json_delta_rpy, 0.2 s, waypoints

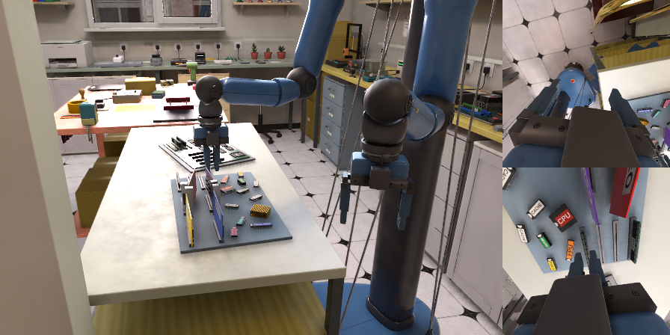R 503 -151 59, 0 0 -100, 98 -18 0, 15. L 354 365 114, 1 1 -100, 81 -59 0, 94. Base. Camera 827 879 477, -37 -85 -37, -92 40 0

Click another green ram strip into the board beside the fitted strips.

{"right": {"position": {"x": 0.2, "y": 0.0, "z": -10.3}}, "left": {"position": {"x": -0.1, "y": 0.1, "z": 0.0}}}
